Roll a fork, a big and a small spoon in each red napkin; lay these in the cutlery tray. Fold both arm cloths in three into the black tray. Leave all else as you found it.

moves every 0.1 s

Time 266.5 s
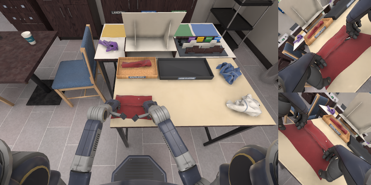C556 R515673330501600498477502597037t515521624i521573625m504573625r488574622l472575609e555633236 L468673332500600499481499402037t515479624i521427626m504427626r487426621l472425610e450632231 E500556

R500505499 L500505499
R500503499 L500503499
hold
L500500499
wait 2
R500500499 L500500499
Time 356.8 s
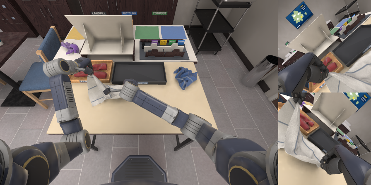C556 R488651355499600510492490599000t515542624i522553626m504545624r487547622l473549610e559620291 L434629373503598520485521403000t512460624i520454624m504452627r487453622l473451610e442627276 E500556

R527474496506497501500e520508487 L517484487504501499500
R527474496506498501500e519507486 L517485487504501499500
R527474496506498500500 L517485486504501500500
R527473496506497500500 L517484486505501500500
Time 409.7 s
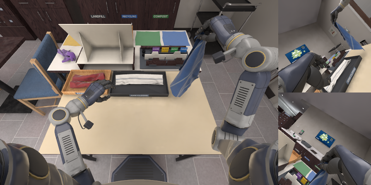C556 R564570371477567571479426563000t515541625i522551626m504550626r487547622l473549609e585621278 L466628338541574553455567441038t515480624i521426625m504426625r487426622l472424609e463631233 E500556

hold
hold
hold
hold
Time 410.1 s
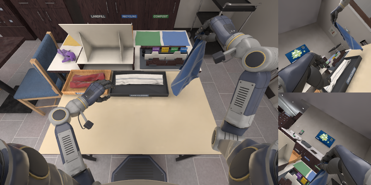C556 R564570371477567571479426563000t515541625i522551626m504550626r487547622l473549609e585621278 L466628338541574553455567441038t515480624i521426625m504426625r487426622l472424609e463631233 E500556

hold
hold
hold
hold
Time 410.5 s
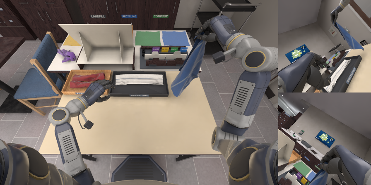C556 R564570371477567571479426563000t515541625i522551626m504550626r487547622l473549609e585621278 L466628338541574553455567441038t515480624i521426625m504426625r487426622l472424609e463631233 E500556

hold
hold
hold
hold
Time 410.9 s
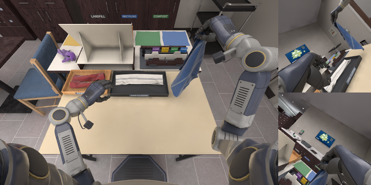C556 R564570371477567571479426563000t515541625i522551626m504550626r487547622l473549609e585621278 L466628338541574553455567441038t515480624i521426625m504426625r487426622l472424609e463631233 E500556

hold
hold
hold
hold
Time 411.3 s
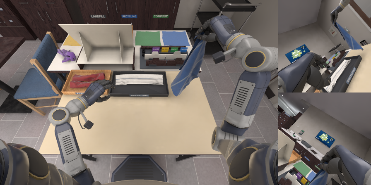C556 R564570371477567571479426563000t515541625i522551626m504550626r487547622l473549609e585621278 L466628338541574553455567441038t515480624i521426625m504426625r487426622l472424609e463631233 E500556

hold
hold
hold
hold
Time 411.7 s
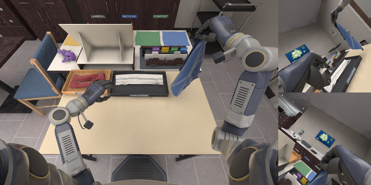C556 R564570371477567571479426563000t515541625i522551626m504550626r487547622l473549609e585621278 L466628338541574553455567441038t515480624i521426625m504426625r487426622l472424609e463631233 E500556

hold
hold
hold
hold
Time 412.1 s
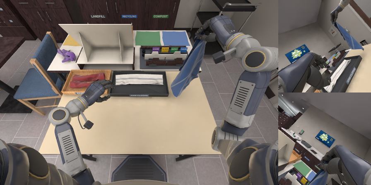C556 R564570371477567571479426563000t515541625i522551626m504550626r487547622l473549609e585621278 L466628338541574553455567441038t515480624i521426625m504426625r487426622l472424609e463631233 E500556

hold
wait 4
B495500500
B482500499
B466500499
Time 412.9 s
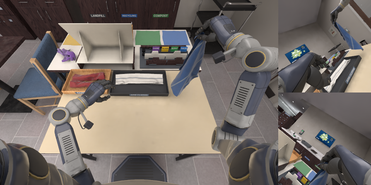C556 R564571371477567570479426564000t515541625i522551626m504550626r487547622l473549609e585621276 L466628337541574553455567441038t515480624i521426625m504426625r487426622l472424609e463631230 E500556

B454500499
B451499499
B457499499
B471500499
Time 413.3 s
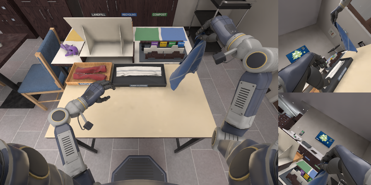C556 R564569371477566571479425563000t515541625i522551626m504550626r487547622l473549609e585621281 L466627339541574554455568442038t515480624i521426625m504426625r487426622l472424609e463631235 E500556

B488500499
hold
hold
hold
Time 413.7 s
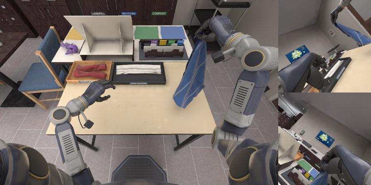C556 R564571372477567571479426564000t515541625i522551626m504550626r487547622l473549609e585621279 L466628339541574553455567441038t515480624i521426625m504426625r487426622l472424609e462632233 E500556

hold
hold
hold
hold
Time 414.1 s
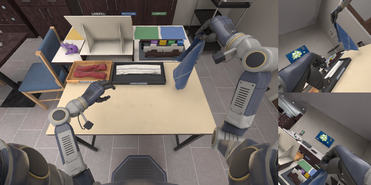C556 R564570371477567571479425563000t515541625i522551626m504550626r487547622l473549609e585621279 L466627338541574553455567441038t515480624i521426625m504426625r487426622l472424609e463631233 E500556

hold
hold
hold
R495497494 L496499497500499500500
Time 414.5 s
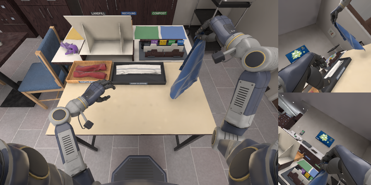C556 R564570371477567570479426564000t515541625i522551626m504550626r487547622l473549609e585621278 L466628338541574553455567441038t515480624i521426625m504426625r487426622l472424609e463631232 E500556

R488497493 L492500498499499501500
R478496491501499500500 L486501499498498502500
R470495489 L480502500497497502500
R465494487 L476503500496496502500
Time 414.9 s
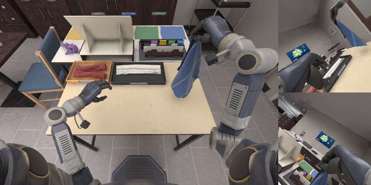C556 R557569369476566571479425563000t515541625i522551626m504550626r487547622l473549609e582622279 L462628338538576552455565439038t515480624i521426625m504426625r487426622l472424609e461632235 E500556

R463493485501499501500 L475503500496496503500
R463493484 L475503500496496503500
R463493484501499500500 L476502500496497503500
R463493485501498500500 L476503499496497503500
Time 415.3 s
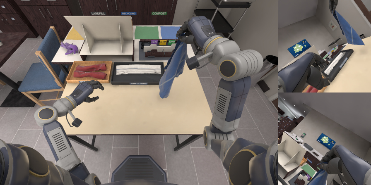C556 R540566362475565572478424562000t515541625i522551626m504550626r487547622l473549609e578622281 L450630338532581549456558432038t515480624i521426625m504426625r487426622l472424609e458633239 E500556

R463494486 L476503500496496502500
R464495486 L478503501496496502500
R465497486501499500500 L481502501497497502500
R466499488 L484502502497497502500
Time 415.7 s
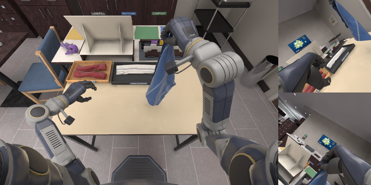C556 R526564357474565572478424561000t515541625i522551626m504550626r487547622l473549609e572621286 L441631339527584546458553427038t515480624i521426625m504426625r487426622l472424609e455634243 E500556

R467500489500499500500 L486502502497497502500
R467501489500499500500e488497509 L488502503498498502500
R468501489500499500500 L489502503498498502500
R468502490500499500500 L489502503497498502500
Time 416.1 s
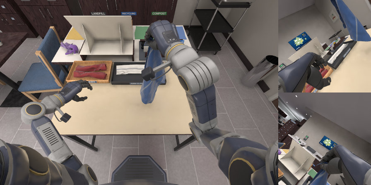C556 R510565352473564571477424560000t515541625i522551626m504550626r487547622l473549609e566620290 L434633340523587543460549423038t515480624i521426625m504426625r487426622l472424609e452634245 E500556

R468502490500499500500 L488502503497498501500
R467501489500499500500 L488502504498498501500
R468501489500499500500 L489502504498498501500
R469502490 L489502503498498502500
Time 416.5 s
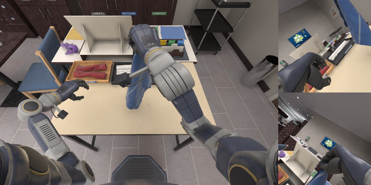C556 R495566348472565571476424560000t515541625i522551626m504550626r487547622l473549609e558619293 L429634342520589540461545420038t515480624i521426625m504426625r487426622l472424609e448634248 E500556

R473501491500499501500 L490502502498498502500
R480500493 L493501502
R488500495 L496500501499499500500
R495500497
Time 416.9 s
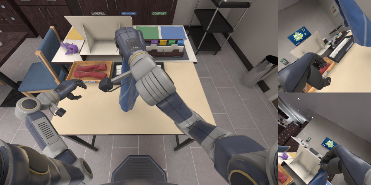C556 R486566345471564571476424560000t515541625i522551626m504550626r487547622l473549609e553617295 L425635343518591538462542418038t515480624i521426625m504426625r487426622l472424609e446634250 E500556

hold
hold
R502500498
hold
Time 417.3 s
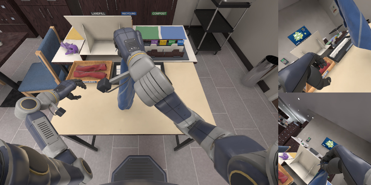C556 R485566345471564571476424560000t515541625i522551626m504550626r487547622l473549609e552617295 L425635343518591538463542417038t515480624i521426625m504426625r487426622l472424609e446634250 E500556

hold
L502500498
hold
L501499499
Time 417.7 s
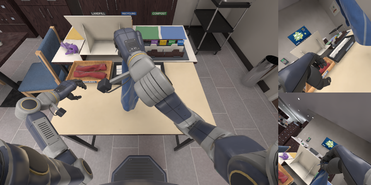C556 R485566345471564571476424560000t515541625i522551626m504550626r487547622l473549609e553617295 L426635343518591538463542417038t515480624i521426625m504426625r487426622l472424609e446634250 E500556

hold
hold
hold
hold
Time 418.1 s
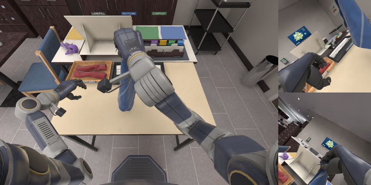C556 R485566345471564571476424560000t515541625i522551626m504550626r487547622l473549609e553617295 L425635343518591538463542418038t515480624i521426625m504426625r487426622l472424609e446634250 E500556

hold
hold
hold
hold
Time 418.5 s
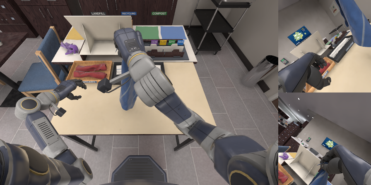C556 R485566345471564571476424560000t515541625i522551626m504550626r487547622l473549609e553617295 L425635343518591538463542418038t515480624i521426625m504426625r487426622l472424609e446634250 E500556

hold
hold
hold
hold
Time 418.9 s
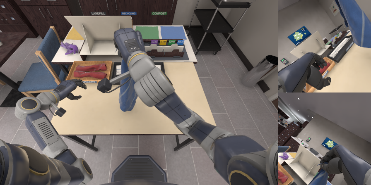C556 R485566345471564571476424560000t515541625i522551626m504550626r487547622l473549609e553617295 L425635343518591538463542418038t515480624i521426625m504426625r487426622l472424609e446634250 E500556

hold
hold
hold
hold
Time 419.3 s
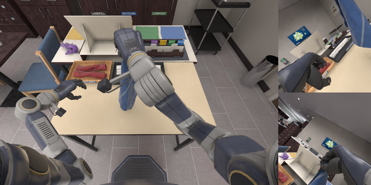C556 R485566345471564571476424560000t515541625i522551626m504550626r487547622l473549609e553617295 L425635343518591538463542418038t515480624i521426625m504426625r487426622l472424609e446634250 E500556

hold
hold
hold
hold
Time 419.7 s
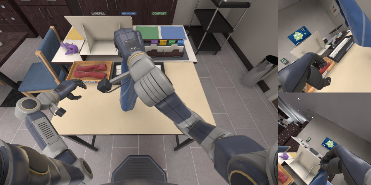C556 R485566345471564571476424560000t515541625i522551626m504550626r487547622l473549609e553617295 L425635343518591538463542418038t515480624i521426625m504426625r487426622l472424609e446634250 E500556

hold
hold
hold
hold
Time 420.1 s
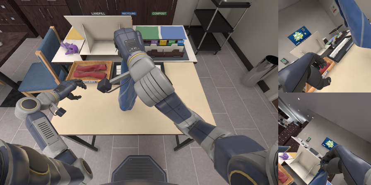C556 R485566345471564571476424560000t515541625i522551626m504550626r487547622l473549609e553617295 L425635343518591538463542418038t515480624i521426625m504426625r487426622l472424609e446634250 E500556

hold
hold
hold
hold
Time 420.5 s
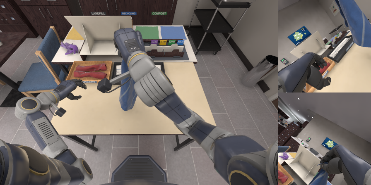C556 R485566345471564571476424560000t515541625i522551626m504550626r487547622l473549609e553617295 L425635343518591538463542418038t515480624i521426625m504426625r487426622l472424609e446634250 E500556

hold
hold
R502500499500497499500
R503502499500494499500
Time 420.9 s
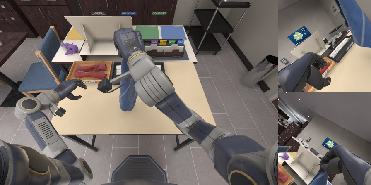C556 R486567345470565570474424559000t515541625i522551626m504550626r487547622l473549609e553618295 L425635343518591538463542418038t515480624i521426625m504426625r487426622l472424609e446634250 E500556

R504504500500490500500e517504495
R506505500499487500500e522505493
R507506500499484499500
R508506499499483499500
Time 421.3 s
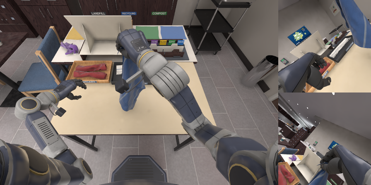C556 R487569345458566563463425554000t515541625i522551626m504550626r487547622l473549609e562620291 L425635343518591538463542418038t515480624i521426625m504426625r487426622l472424609e446634250 E500556

R510508499499484499500
R512510499498487499500
R516514498498491499500
R520518496498495498500
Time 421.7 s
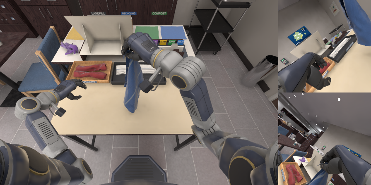C556 R492574345449568552452427548000t515541625i522551626m504550626r487547622l473549609e570622285 L425635343518591538463542418038t515480624i521426625m504426625r487426622l472424609e446634250 E500556

R523521495497497498500
R525521496497499497500
R526522496497500497500
R526523496496500496500
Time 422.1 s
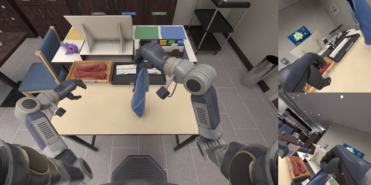C556 R502583343450572548448431550000t515541625i522551626m504550626r487547622l473549609e573627273 L425635343518591538463542418038t515480624i521426625m504426625r487426622l472424609e446634250 E500556

R526523496496500496500
R526523496496500496500
R526523496496501496500
R526523497495501495500
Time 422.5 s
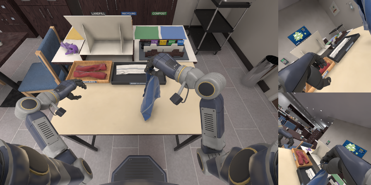C556 R514594342455577544444437554000t515541625i522551626m504550626r487547622l473549609e571631262 L425635343518591538463542418038t515480624i521426625m504426625r487426622l472424609e446634250 E500556

R526523497495501495500
R526523496496501495500
R526523496496501495500
R526523496495501496500
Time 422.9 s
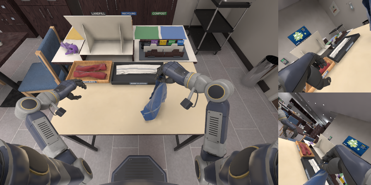C556 R524603341460582540441443558000t515541625i522551626m504550626r487547622l473549609e567633255 L425635343518591538463542417038t515480624i521426625m504426625r487426622l472424609e446634250 E500556

R526523496495501496500
R527523496495502495500
R527523496495503495500
R526523496495504496500
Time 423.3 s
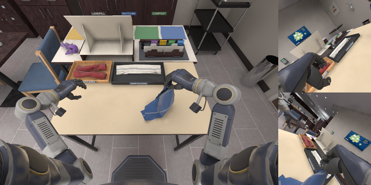C556 R537615339467588535440453564000t515541625i522551626m504550626r487547622l473549609e564633251 L425635343518591538463542418038t515480624i521426625m504426625r487426622l472424609e446634250 E500556

R526522496495505496500
R527522496495505496500
R527522496495505496500
R527522496495505495500
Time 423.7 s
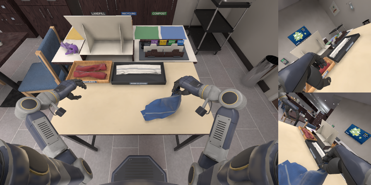C556 R547624338474591531442460571000t515541625i522551626m504550626r487547622l473549609e560634248 L425635343518591538463542418038t515480624i521426625m504426625r487426622l472424609e446634250 E500556

R527522497495505495500
R526522496495505496500
R525521496495505496500
R523518497496505496500
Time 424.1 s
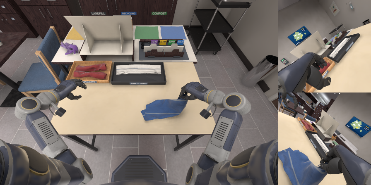C556 R560635337483595525446470578000t515541625i522551626m504550626r487547622l473549609e558634247 L425635343518591538463542418038t515480624i521426625m504426625r487426622l472424609e446634250 E500556

R517513497497503497500
R511509498498502498500
R506504499
hold
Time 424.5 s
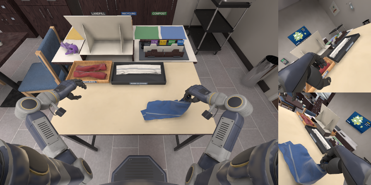C556 R566640336487597522448474581000t515541625i522551626m504550626r487547622l473549609e558634247 L425635343518591538463542418038t515480624i521426625m504426625r487426622l472424609e446634250 E500556

hold
hold
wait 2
L507501499499500501500
L516502500498499501500
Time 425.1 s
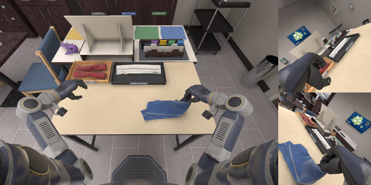C556 R566639336487597522448474581000t515541625i522551626m504550626r487547622l473549609e558634247 L426635343517591538462542417038t515480624i521426625m504426625r487426622l472424609e446634250 E500556

L529505502497498501500
L539507503495497502500
L546509503494496503500
L549509504494495503500
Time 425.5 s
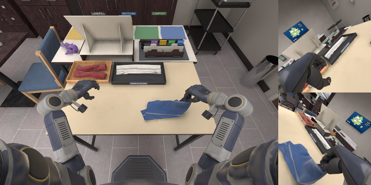C556 R566639336487597522448474581000t515541625i522551626m504550626r487547622l473549609e558634247 L442638345513594532465535413038t515480624i521426625m504426625r487426622l472424609e451634245 E500556

L551509504494496502500
L550509504494496502500
L550510504493496503500
L550510504493496503500
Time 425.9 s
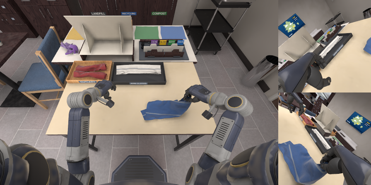C556 R566639336487597522448474581000t515541625i522551626m504550626r487547622l473549609e558634247 L467643347507597521470523407038t515480624i521426625m504426625r487426622l472424609e450634243 E500556

L549510504494496502500
L548510504494495502500
L545511503494495502500
L542511502495496501500
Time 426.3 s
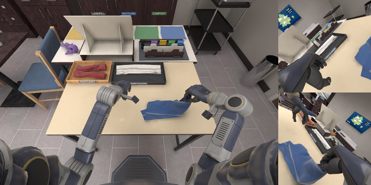C556 R566639336487597522448474581000t515541625i522551626m504550626r487547622l473549609e558634247 L487649349502599513475513404038t515480624i521426625m504426625r487426622l472424609e446633253 E500556

L540512502495496500500e494495531
L538512501495496500500
L536513501496496501500
L537513501496496501500
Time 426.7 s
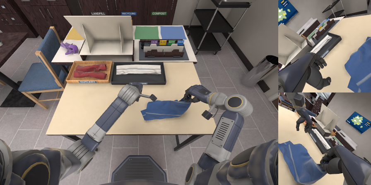C556 R566640336487597522448474581000t515541625i522551626m504550626r487547622l473549609e558634247 L504655349500600506481506402038t515480624i521426625m504426625r487426622l472424609e445631266 E500556

L536513501495496500500
L534513501496496500500
L530514500497497500500
L523515499498498500500
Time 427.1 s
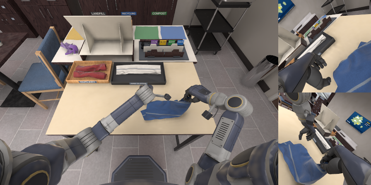C556 R566640336487597522448474581000t515541625i522551626m504550626r487547622l473549609e558634246 L518661350499600500486500401038t515480624i521426625m504426625r487426622l472424609e451627278 E500556

L515515499498499500500
L509514499
L505511499
L503507498
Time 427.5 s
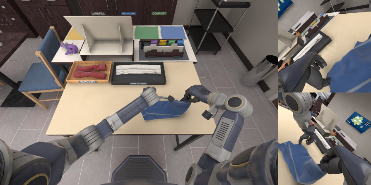C556 R566640336487597522448474581000t515541625i522551626m504550626r487547622l473549609e558634247 L522667350499600498487498401038t515480624i521426625m504426625r487426622l472424609e453626280 E500556

L501503498
hold
hold
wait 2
L498499499
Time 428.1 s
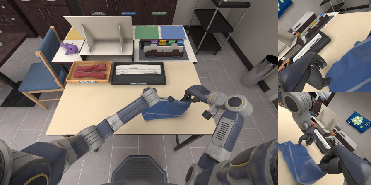C556 R566640336487597522448474581000t515541625i522551626m504550626r487547622l473549609e558634247 L522667350499600498487498401038t515480624i521426625m504426625r487426622l472424609e454626280 E500556

hold
L498500500
hold
L499499499
hold
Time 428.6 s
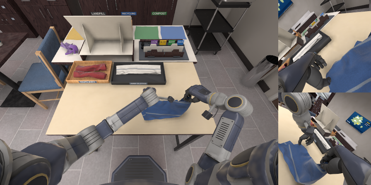C556 R566640336487597522448474581000t515541625i522551626m504550626r487547622l473549609e558634247 L521667350499600498487498401038t515480624i521426625m504426625r487426622l472424609e453626280 E500556

L499500499
L499502499
L500505499
L500508499
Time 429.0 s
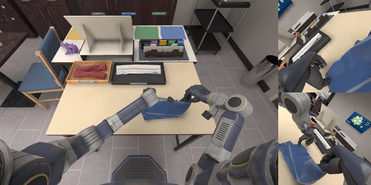C556 R566640336487597522448474581000t515541625i522551626m504550626r487547622l473549609e558634247 L522669350499600498487498401038t515480624i521426625m504426625r487426622l472424609e453626280 E500556

L499510498
L499510498
L500508499501500499500
L500506499
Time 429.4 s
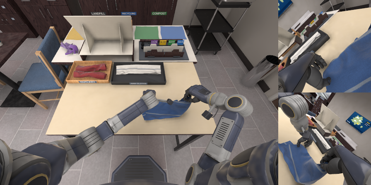C556 R566640336487597522448474581000t515541625i522551626m504550626r487547622l473549609e558634247 L522673350500600499487499401038t515480624i521426625m504426625r487426622l472424609e453627278 E500556

L499503499
L499501499
hold
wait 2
L499500499
